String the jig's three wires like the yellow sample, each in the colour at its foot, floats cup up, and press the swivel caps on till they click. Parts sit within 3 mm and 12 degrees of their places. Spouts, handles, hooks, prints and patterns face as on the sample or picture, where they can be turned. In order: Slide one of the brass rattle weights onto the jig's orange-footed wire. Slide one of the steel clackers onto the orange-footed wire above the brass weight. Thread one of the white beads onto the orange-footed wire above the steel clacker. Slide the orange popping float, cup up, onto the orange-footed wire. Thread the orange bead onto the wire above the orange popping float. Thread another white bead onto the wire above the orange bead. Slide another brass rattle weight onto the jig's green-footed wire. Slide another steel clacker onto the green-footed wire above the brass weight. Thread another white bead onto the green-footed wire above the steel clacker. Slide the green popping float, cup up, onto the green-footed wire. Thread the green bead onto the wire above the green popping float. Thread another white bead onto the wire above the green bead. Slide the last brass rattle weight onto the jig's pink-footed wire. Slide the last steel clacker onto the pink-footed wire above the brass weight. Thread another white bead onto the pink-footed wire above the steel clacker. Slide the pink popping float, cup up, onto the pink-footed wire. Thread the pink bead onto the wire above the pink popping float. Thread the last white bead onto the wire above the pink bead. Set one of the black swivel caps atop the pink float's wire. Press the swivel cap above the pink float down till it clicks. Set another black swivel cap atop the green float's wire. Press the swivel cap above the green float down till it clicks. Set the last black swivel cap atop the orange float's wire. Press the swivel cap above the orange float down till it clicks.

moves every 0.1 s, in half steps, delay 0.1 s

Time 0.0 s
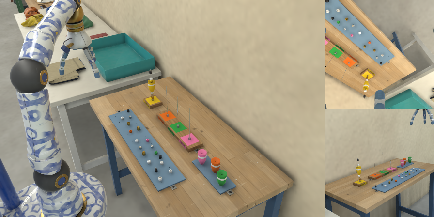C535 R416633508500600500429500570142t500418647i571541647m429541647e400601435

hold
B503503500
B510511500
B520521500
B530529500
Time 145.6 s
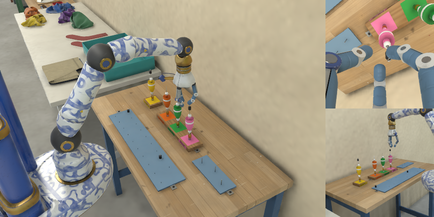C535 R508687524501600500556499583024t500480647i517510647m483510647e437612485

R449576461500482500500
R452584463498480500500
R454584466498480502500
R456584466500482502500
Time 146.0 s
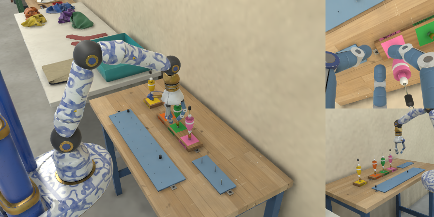C535 R496703515501600500545500589026t500479647i518511647m482511647e430607481

R456584466500482500500
R456584464500484500500
R458580466500486500500
R465564473500490500500
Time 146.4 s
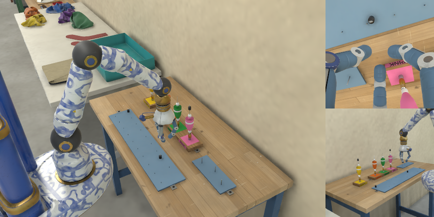C535 R486722507500600500532500595026t500479647i518511647m482511647e430607479

R476544481500494500500
R489522490
R496506497
hold
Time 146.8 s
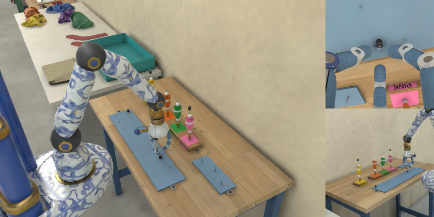C535 R481732503500600500527500596026t500479647i518511647m482511647e432608479

hold
R500518498
R500536498
R500540500
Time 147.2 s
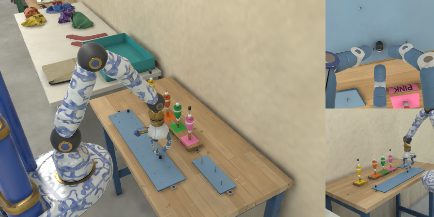C535 R481735503500600500527500596026t500479647i518511647m482511647e434609479

R500536500t500503500i497498500m503498500
R500524500t500505500i495497500m505497500
R500512500t500505500
Rt500505500i495497500m505497500
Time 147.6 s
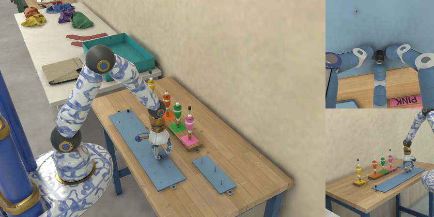C535 R481742503500600500527500596019t500482647i515509647m485509647e439612481

Rt500505500i495497500m505497500
Rt500505500i495497500m505497500
Rt500505500i494496499m505497499
R500498500t500504498i494496497m506496497
